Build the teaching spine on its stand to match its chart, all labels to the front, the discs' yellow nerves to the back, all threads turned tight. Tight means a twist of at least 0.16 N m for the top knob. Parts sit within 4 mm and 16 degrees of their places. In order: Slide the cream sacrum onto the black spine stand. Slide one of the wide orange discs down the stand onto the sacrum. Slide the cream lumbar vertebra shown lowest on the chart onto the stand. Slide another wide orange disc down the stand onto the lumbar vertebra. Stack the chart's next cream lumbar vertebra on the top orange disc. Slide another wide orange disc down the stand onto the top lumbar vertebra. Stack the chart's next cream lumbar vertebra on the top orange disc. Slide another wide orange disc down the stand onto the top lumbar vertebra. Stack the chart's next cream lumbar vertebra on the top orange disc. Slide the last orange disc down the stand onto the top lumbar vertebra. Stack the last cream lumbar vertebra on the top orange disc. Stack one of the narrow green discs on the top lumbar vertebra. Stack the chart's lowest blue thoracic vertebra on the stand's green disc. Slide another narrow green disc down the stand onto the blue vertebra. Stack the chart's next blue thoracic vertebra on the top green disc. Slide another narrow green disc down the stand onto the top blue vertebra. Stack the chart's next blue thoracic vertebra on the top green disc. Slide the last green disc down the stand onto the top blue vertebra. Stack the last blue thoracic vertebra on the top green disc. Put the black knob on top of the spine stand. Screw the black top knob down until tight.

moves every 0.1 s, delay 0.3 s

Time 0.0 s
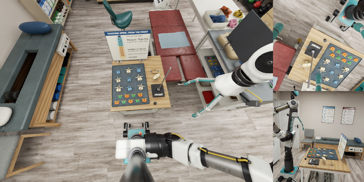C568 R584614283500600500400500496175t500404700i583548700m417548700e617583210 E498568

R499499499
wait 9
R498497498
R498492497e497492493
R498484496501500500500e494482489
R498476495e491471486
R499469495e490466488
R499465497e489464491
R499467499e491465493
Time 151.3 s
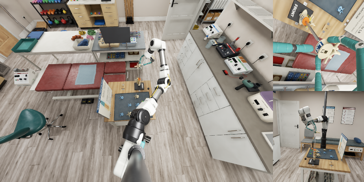C562 R517697433463593497407463495041t500482668i528515701m473515701e564672357 E431561

R499506498
R499506497
R499506498
R499507498
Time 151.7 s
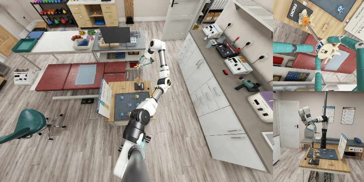C562 R517699433462592498408462494041t500482668i528515701m473515701e565673357 E431561

R500507499
R500506498
hold
hold
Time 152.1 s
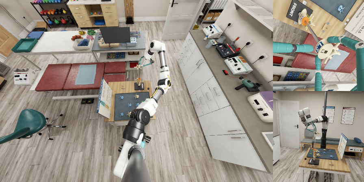C562 R517701433461592498408461494041t500482668i528515701m473515701e566675356 E431561

hold
R499504499
R499511499
R499516499
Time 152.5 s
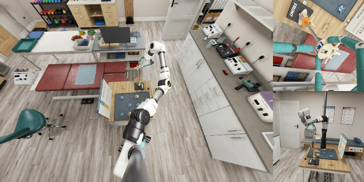C562 R517703433461592498408461494041t500482668i528515701m473515701e566676355 E431561

R500519498
R500524498
R500530498
R499540498
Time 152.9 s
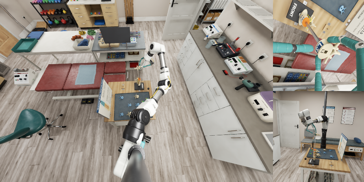C562 R517706433461592498408461494041t500482668i528515701m473515701e567677355 E431561

R499549498e499520494
R499557498
R499562498
R499563499
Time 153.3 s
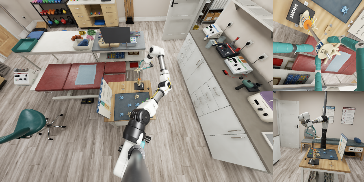C562 R517716433461592498408461494041t500482668i528515701m473515701e568681353 E431561

R499562498
R499556498
R499549498
R499537498
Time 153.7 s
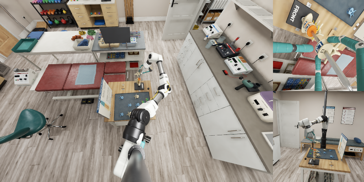C562 R517735433461592498408461494041t500482668i528515701m473515701e568689349 E431561

R499526498
R499515499
hold
hold
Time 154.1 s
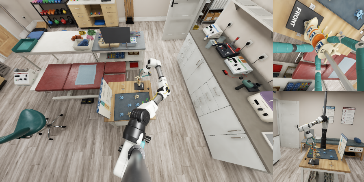C562 R517753433461592498408461494041t500482668i528515701m473514701e568694347 E431561

R499499498
hold
hold
Ri510506500m490506500
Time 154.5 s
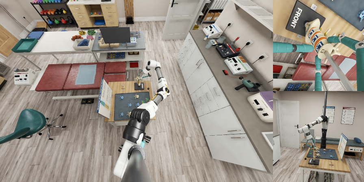C562 R517757433461592498408461494041t500482668i528515701m473514701e567696346 E431561

Ri511506500m489506500
Ri512507500m489507500
Ri505502500m495503500
Ri498500499m501500499
Ri496499499m503499499
Rm503499499
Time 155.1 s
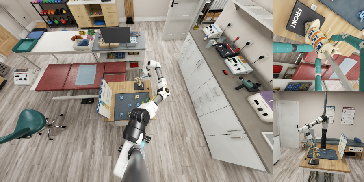C562 R517757433461592498408461494056t500482668i537521700m463520701e567696346 E431561

hold
hold
R509497499
R519496499
R531494495
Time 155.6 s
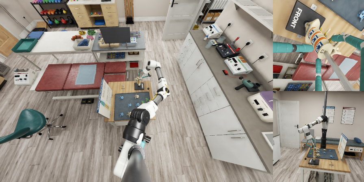C562 R517757433461592498408461494054t500482668i535521699m465520699e567696346 E431561

R537494488
R534496472e518507478
R527499456
R518504442
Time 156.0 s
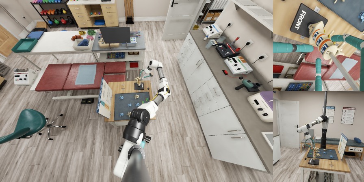C562 R523756433461592498408461494054t500482668i535521699m465520699e569695345 E431561

R512508435
R507515432
R503521433
R501528435499499500500e512523447
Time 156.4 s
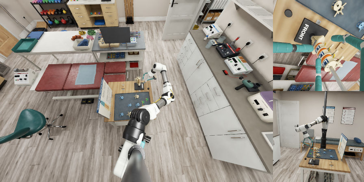C562 R532756419461592499408461494054t500482668i535521699m465520699e577699334 E431561

R499533438
R498536440
R497537441499499500500
R497538441
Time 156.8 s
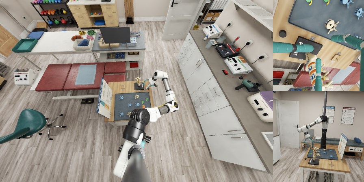C562 R534763399462592499408462494054t500482668i535521699m465520699e585706315 E431561

R497538441
R497539441499499499500e496514448
R497538441e493513448
R497537444
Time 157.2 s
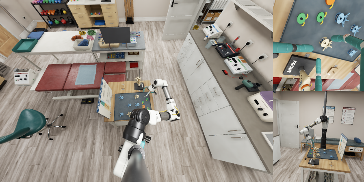C562 R533776380462592498408462493054t500482668i535521699m465520699e587712297 E431561

R497534447
R498529455
R498523464
R498514478
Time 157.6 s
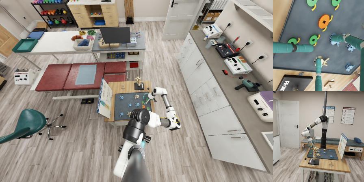C562 R533788362462593497408462493054t500482668i535521699m465520699e586716279 E431561

hold
hold
hold
hold
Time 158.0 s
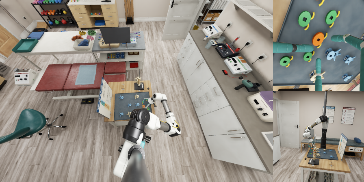C562 R533796351462593497408462493054t500482668i535521699m465520699e584717267 E431561

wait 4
R498499500
hold
hold
R499507500
R499516500
R499523499
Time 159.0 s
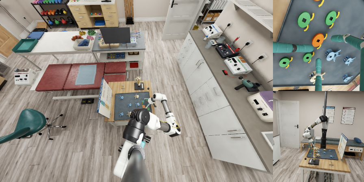C562 R533796351462593497408462493054t500482668i535521699m465520699e583717267 E431561

R499525499
R500523499
R499519499
R499512499
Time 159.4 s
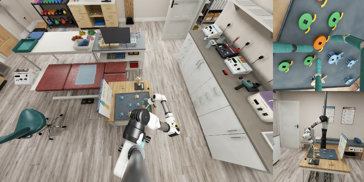C562 R533801351462593497408462493054t500482668i535521699m465520699e582718267 E431561

hold
R499501499
hold
hold
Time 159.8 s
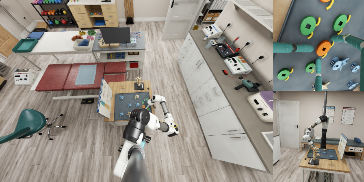C562 R533807351462593497408462493054t500482668i535521699m465520699e581721267 E431561

R499499500i496497500m504498500
hold
Ri496497500m504498500
Ri496498500m504498500
Ri496498500m504498500
Ri496498500m504498500
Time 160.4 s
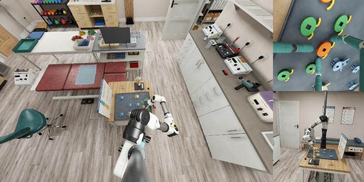C562 R533808351462593497408462493049t500482668i532518700m467519699e580721267 E431561

Ri496498500m504498500
Rm504498500
hold
Rm504498500
